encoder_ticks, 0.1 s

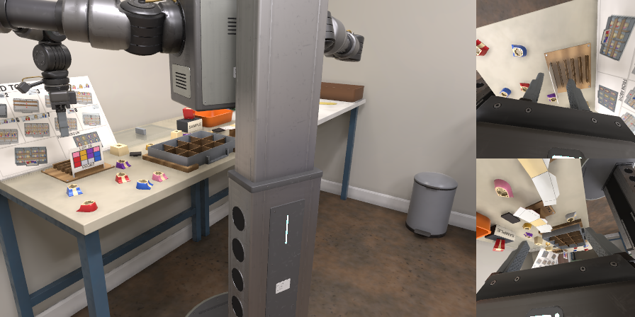R joints 69 66 -70 100 -72 26 25, 464 -335 153, -4 64 -77, -98 -17 -9, 110. L joints 113 73 -119 133 -80 0 58, 350 434 151, 0 0 -100, 100 -1 0, 46. Torso joints 752. Base. Camera -782 494 425, 82 -47 -33, -50 -87 1
2829,2794,1255,3191,1232,2342,2332,110,3332,2875,690,3560,1138,2046,2705,46,752,0,0,2048

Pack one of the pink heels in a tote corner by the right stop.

2933,2708,1140,3157,1217,2316,2182,110,3332,2876,689,3559,1139,2045,2704,46,753,0,0,2048
